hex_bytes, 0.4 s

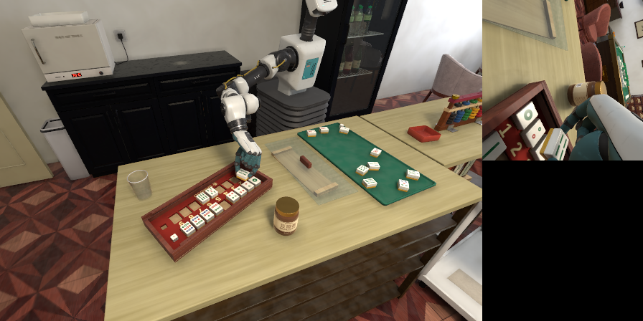R -3 526 646, -31 88 -36, 84 7 -54, 21, tips 15 23 124, 15 71 125, 7 45 62, -10 43 56, -22 42 51. Base. Camera 611, -2 60 80, 100 3 0

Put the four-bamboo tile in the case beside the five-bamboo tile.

6B457EA5490F8299F2F15800800800800800800800800800800800800800800800800800800
